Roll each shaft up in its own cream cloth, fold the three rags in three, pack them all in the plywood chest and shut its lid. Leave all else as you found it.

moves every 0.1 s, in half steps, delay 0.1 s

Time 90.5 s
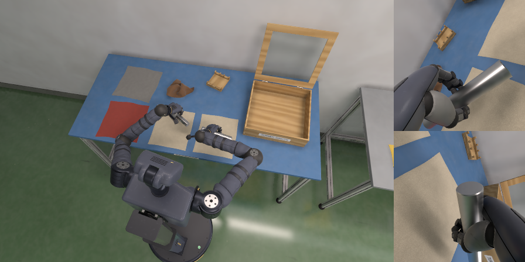C562 R516853428545589494513500599000t515542623i520550624m505548622r488559620l473560608e560795366 L453842458491599508436500424025t515470624i524432625m506430625r490457556l478458551e376831407

R499520504 L473496476502470501500
R499520504t505526488 L473496476499470502500
R500520503 L474496475499468502500
R499520502 L474496475500468500500i498511497
R499520502 L474496475500470500500e496504499
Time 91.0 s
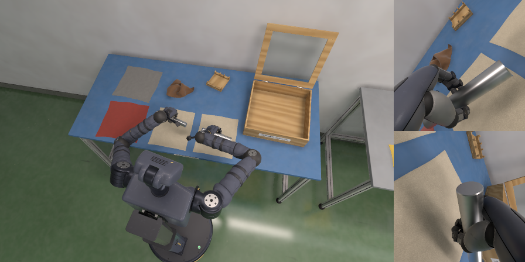C562 R516860429545589494513500599000t515542623i520550624m505548622r488559620l473560608e559799366 L446841451489599505461500408025t515470624i524432625m506430625r490457556l478458551e374833405

R500520503 L473496476499470502500
R500514500 L482496484499480502500
L495496491500492500500
R498498499
R498496499
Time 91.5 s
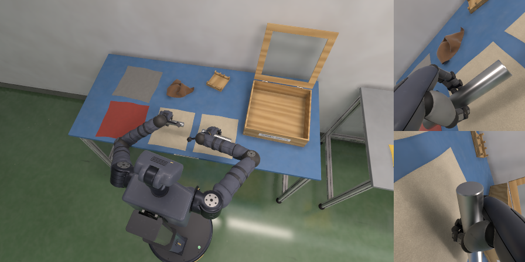C562 R516864430545589494513500599000t515542623i520550624m505548622r488559620l473560608e559801367 L441841447489599503478500402025t515470624i524432625m506430625r490457556l478458551e374834405

hold
L500496500
hold
R498502499
R498508499
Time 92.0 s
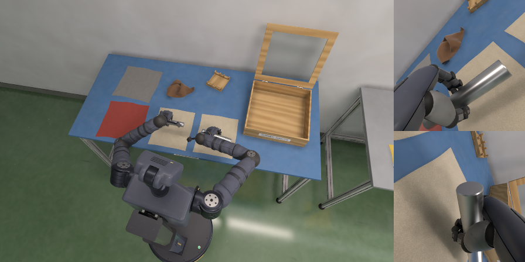C562 R516865430545589494513500599000t515542623i520550624m505548622r488559620l473560608e559801367 L442841447488599502478500402025t515470624i524432625m506430625r490457556l478458551e374834405

R500510497
R501510498
R500510500
R498508499
hold
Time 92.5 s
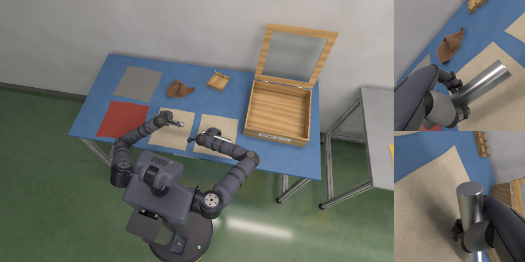C562 R516868430545589494513500599000t515542623i520550624m505548622r488559620l473560608e558803366 L442841447488599502478500402025t515470624i524432625m506430625r490457556l478458551e374834405

hold
hold
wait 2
R498500499t504518493i500488495r500496499l501497499
Rt501504499i500497499m500499500r500499500l500499500
Rt500499500i500501500m500501500r500501500l500501500
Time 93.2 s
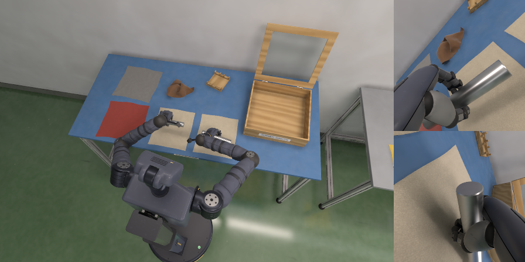C562 R516869430545589494513500599000t515541623i521550625m505548622r488559621l472561608e558804366 L442841447488599502478500402025t515470624i524432625m506430625r490457556l478458551e374834405

Rt500498500i499502500m500503500r500503500l500502500
Rt499498499i500503499m500505500r500504500l499503500
Rt499496500i500507500m500506501r500505500l500505500
Rt499495500i500509500m500507502r500506500l501506501
Rt499494501i500509501m499507503r500505500l501503501
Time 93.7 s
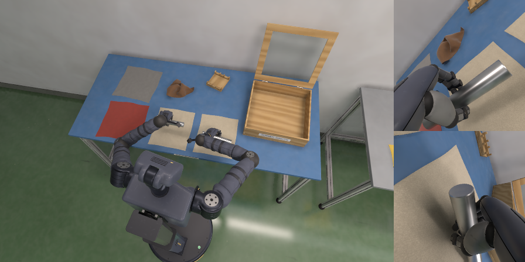C562 R516869430545589494513500599008t515535624i520558625m505557624r488566621l472566608e558804367 L441841447488599502478500402025t515470624i524432625m506430625r490457556l478458551e374834405

Rt500495501i501504501m499506502r500502501l501499501
Rr500498501l500496500
Rt499500500r500495500 Lt500482494
Ri500498500r500493500l500498500
R498498499t498504499i500497500m500498499
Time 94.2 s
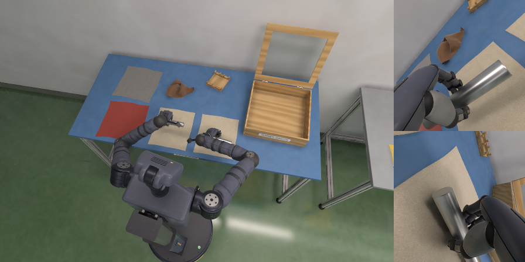C562 R516869430545589494513500599023t516526625i521564626m504565626r488564621l472564609e558804367 L441841447488599502478500402025t515470624i524432625m506430625r490457556l478458551e374834405

Rt498505498i500497499m500497498
R500498497t498506499i500496499
Rt498507498m500496499r499499500
Rt498503498i499503499m500502499r499504499l500505500
Rr499505499
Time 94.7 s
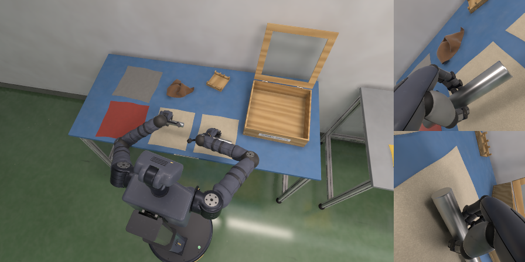C562 R516869430545589494513500599023t515526625i521563626m504564626r487563622l472565609e558804366 L441841447488599502478500402025t514470624i524432625m506430625r490457556l478458551e374834405

Ri499504499m500502499r500505499
Rr500502500
Rt499502499i500501499m500500499r501499501
Rt501507499i500496499m500498499r501494501l500496500
Rt502514497i500491498m500496499
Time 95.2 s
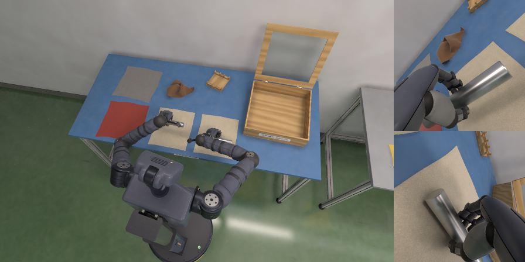C562 R516869430545589494513500599029t514525624i521569625m504568625r488566622l472568609e558804366 L441841447488599502478500402025t514470624i524432625m506430625r490457556l478458551e374834405

Rt503523494i500486497m501493498l500496500 Lt502482494
Rt503529490i500483495m501491497r500495498
Rt502527492i500484496r500496498
Rt501523493i499485496m500493498
Rt501521494i499488497r500498499
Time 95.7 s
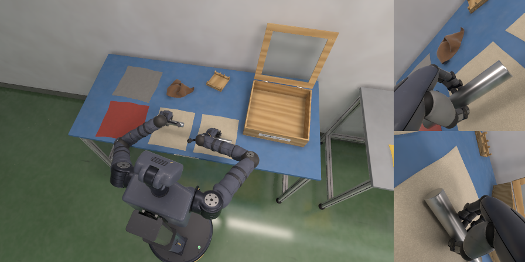C562 R516869430545589494513500599026t516527624i522568625m504568625r488562621l472564609e558804366 L441841447488599502478500402025t515470624i524432625m506430625r490457556l478458551e374834405

Rt500516496i499491498m500495499r500499500
Rt500507498i500496499m500498499
Rt500499500i501500500m500501500r500501500
Rt500498500i501502500m500502500r500502500l500502500
Rt500498500i500503500m500503500r500503500l500504500
Rr500503500
